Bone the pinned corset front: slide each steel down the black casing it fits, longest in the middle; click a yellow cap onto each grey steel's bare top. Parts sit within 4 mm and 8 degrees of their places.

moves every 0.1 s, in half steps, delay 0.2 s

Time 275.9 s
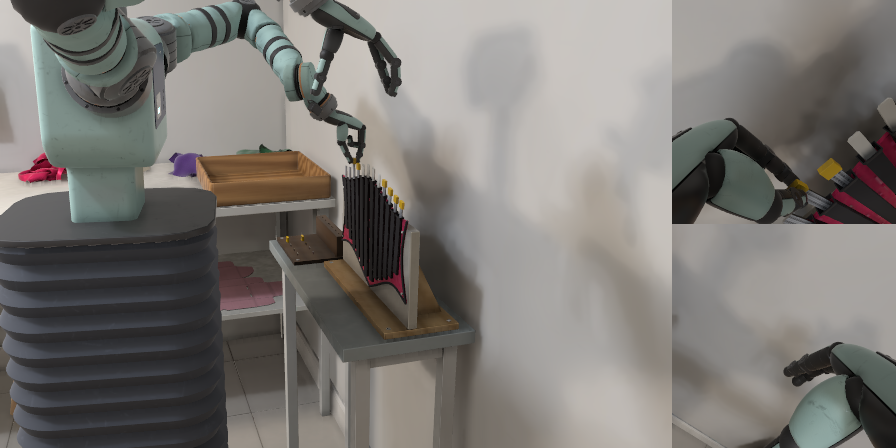C517 R506524481500600500599500515080t513490603i518589604m503590605e434493423 L510578623510599497406509466000t513469604i514455605m505463555e446504673

L499506502t500499500i500501500
Lt500501500i500499500
Li500498500
Lt500502500i500498500
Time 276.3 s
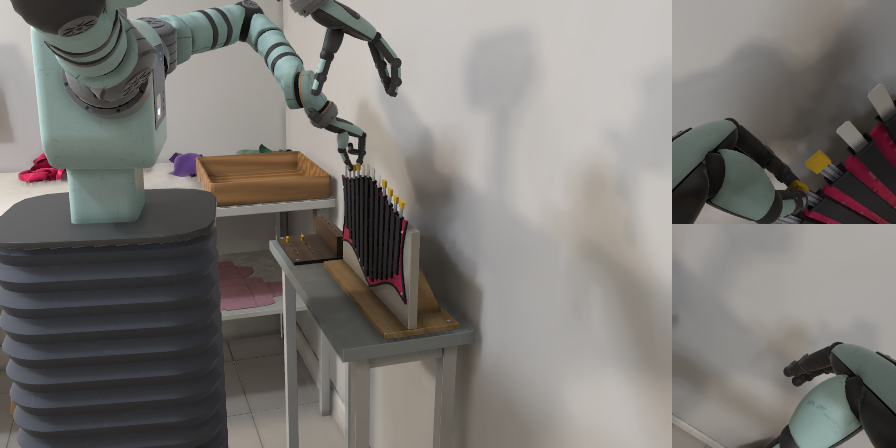C517 R506524481500600500599500515080t513490603i518589604m503590605e434493423 L510581623510599497406509466000t513470605i514454606m505463555e447505673

Lt500502500i500497500
Lt500505500i499493500m500500501
Lt500507500i499492500m500499503
Lt500505500m500499503
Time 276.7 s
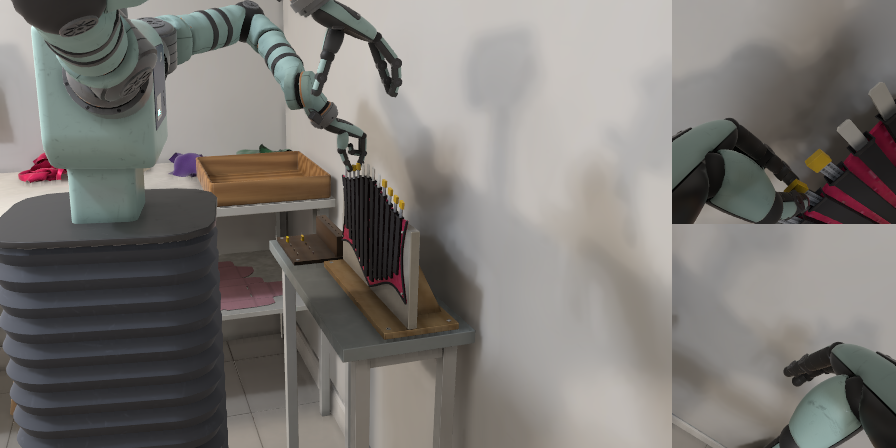C517 R506524481500600500599500515080t513490603i518589604m503590605e434493423 L510581623510599497406508466002t512472605i514453605m505463555e447506673

Lt500502500m500501505
hold
Lm500501503
L498496499
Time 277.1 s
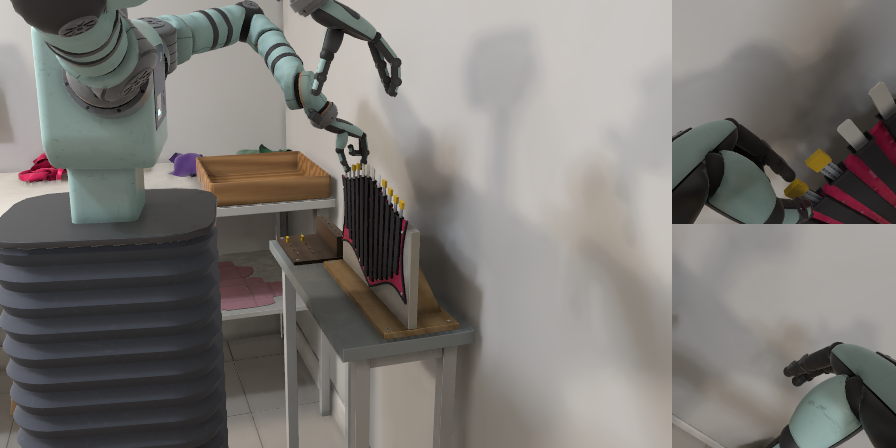C517 R506524481500600500599500515080t513490603i518589604m503590605e434493423 L510581623510599497406509466011t512477605i513445605m505462558e447505673

L497486501m500500502
L496474502m500500501
L497464505
L493462510
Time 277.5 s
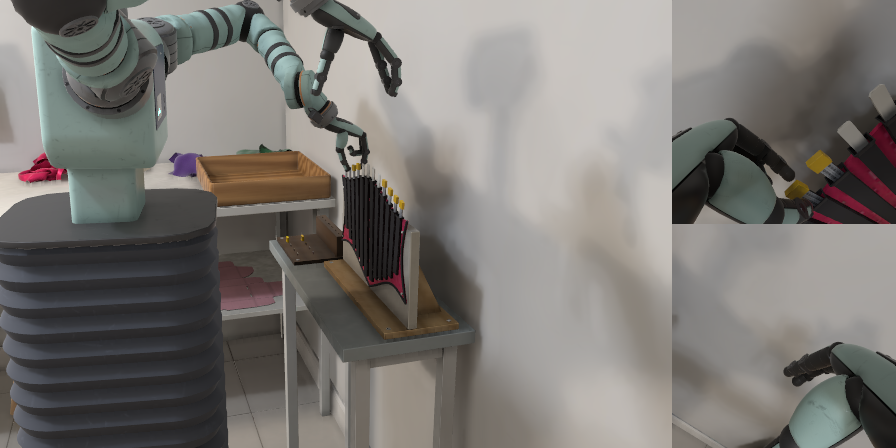C517 R506524481500600500599500515080t513490603i518589604m503590605e434493423 L510580623510599497406508466011t512477605i513445605m505463562e446504673

L479472527
L467484545502498501500
L453494565
L444500578503500499500
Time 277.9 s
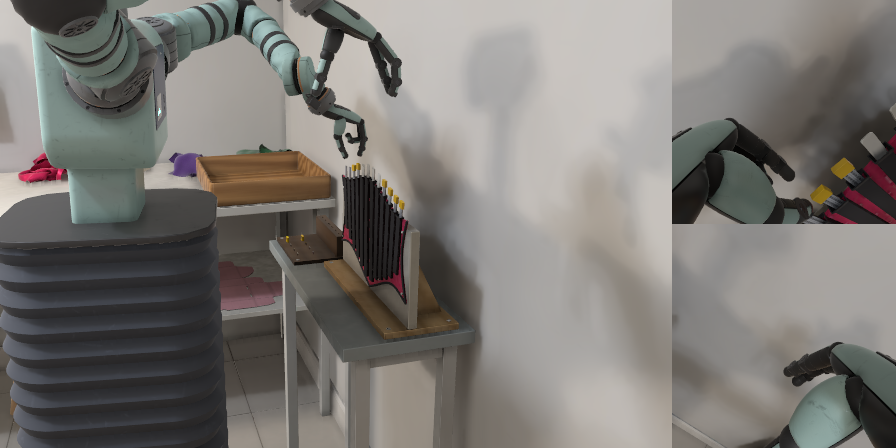C517 R506524481500600500599500515080t513490603i518589604m503590605e434493423 L507573627510599497406509466011t512477605i513445605m505463562e438501677

L439504582
L439508582503500502500
L440516580
L442524577503500502500
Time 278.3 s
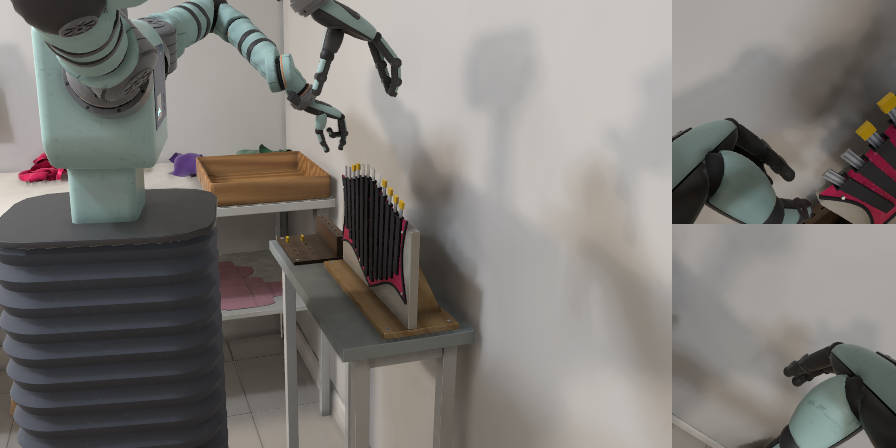C517 R506524481500600500599500515080t513490603i518589604m503590605e434493423 L495574644510599498406509466011t512477605i513445605m505463562e417500683

L445532576
L447540573
L451552568503500499500
L454562563504500501500
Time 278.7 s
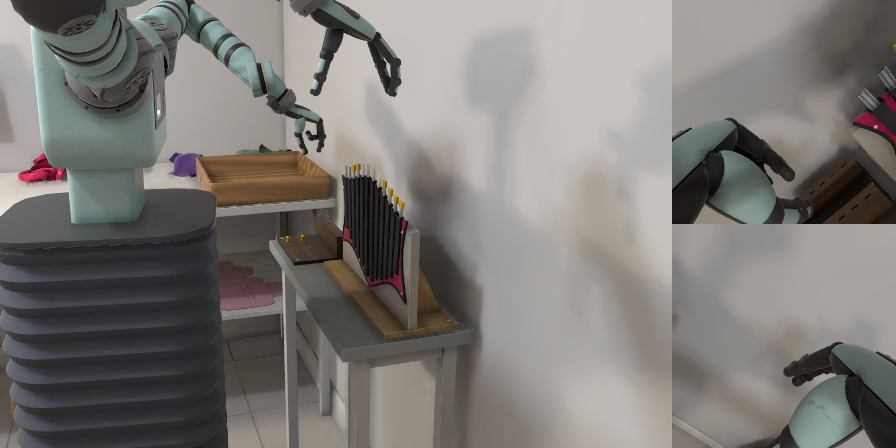C517 R506524481500600500599500515080t513490603i518589604m503590605e434493423 L483581661509600500406509466011t512477605i513445605m505463562e400499684

L460570555
L465578547502498501500
L471586538
L477590530e545542509
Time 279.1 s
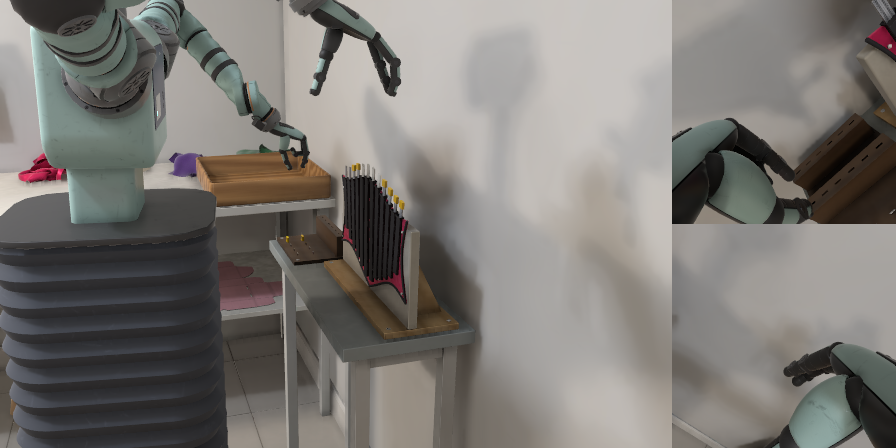C517 R506524481500600500599500515080t513490603i518589604m503590605e434493423 L474593673509600502406509467011t512477605i513445605m505463562e399500684

L484592520e553554508
L488594514e551560506
L492588509
L495576504
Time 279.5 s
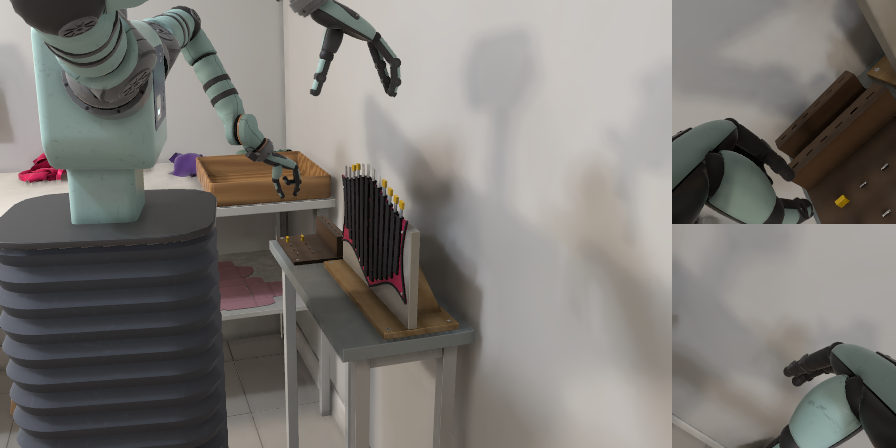C517 R506524481500600500599500515080t513490603i518589604m503590605e434494423 L469617681508600502406509466011t512477605i513445605m505463562e411513686

L496554499
L497532498
L499512497
hold
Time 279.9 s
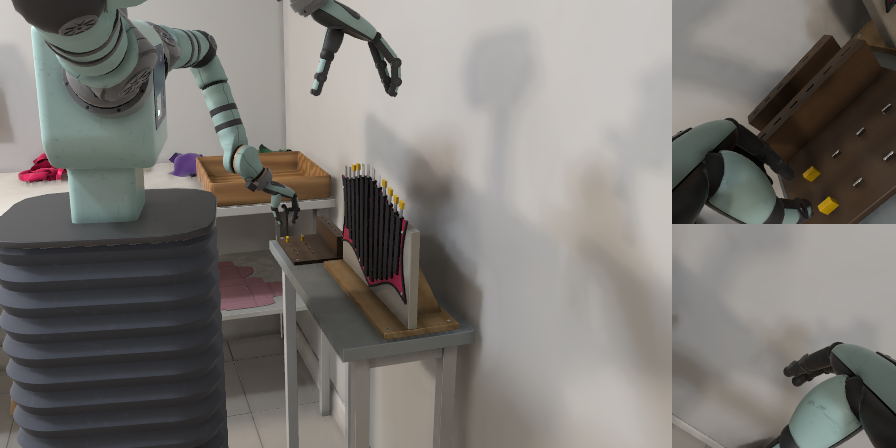C517 R506524482500600500599500515080t513490603i518589604m503590605e434493423 L468632682509600502406509466011t512477605i513445605m505463562e416524686

hold
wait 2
L500496500
hold
L500496500
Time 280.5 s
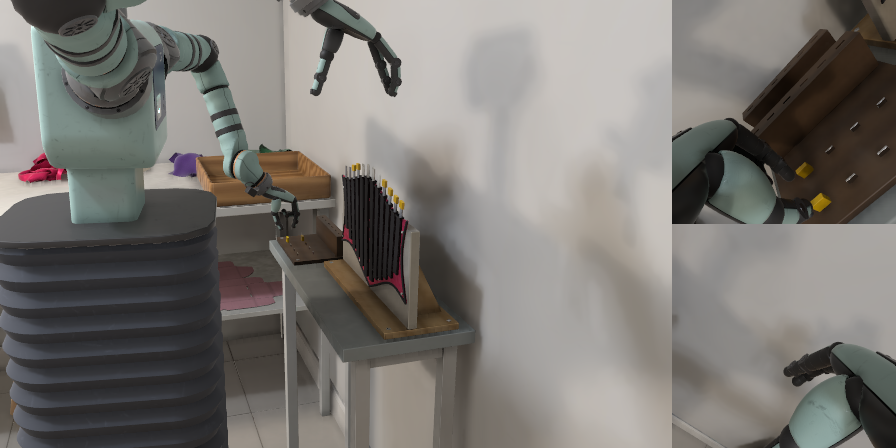C517 R506524481500600500599500515080t513490603i518589604m503590605e434493423 L468633682509600503406509466011t512477605i513445605m505463562e416524686

hold
hold
L498506499
L498516499
L498524499
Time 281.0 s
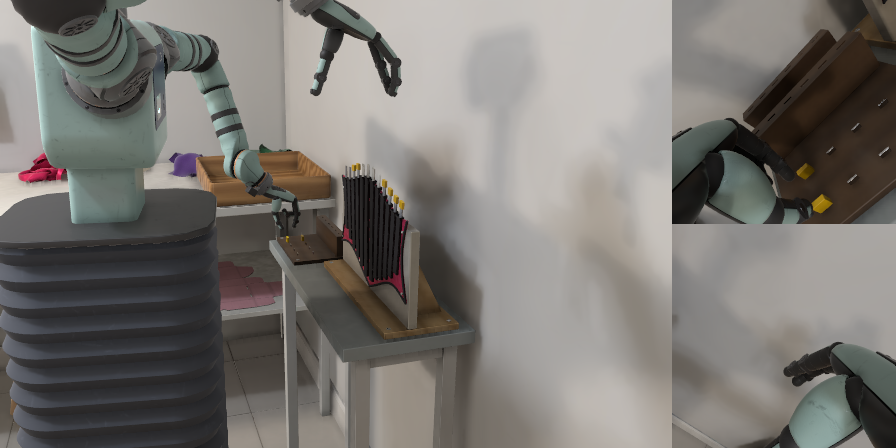C517 R506524481500600500599500515080t513490603i518589604m503590605e434493423 L468634682509600503406509466011t512477605i513445605m505463562e416525686

L497528501502500501500
L497522501e497526498
L498516499
L498508499
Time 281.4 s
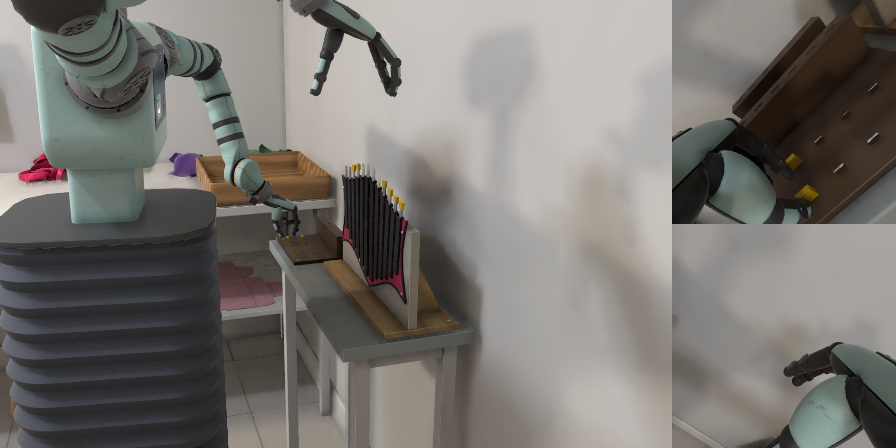C517 R506524481500600500599500515080t513490603i518589604m503590605e434493423 L468640682508600503406508466011t512477605i513445605m505463562e417531685

hold
hold
Lt501496500i500503500
Lt501494500i500505500
Lt500494500i500505500
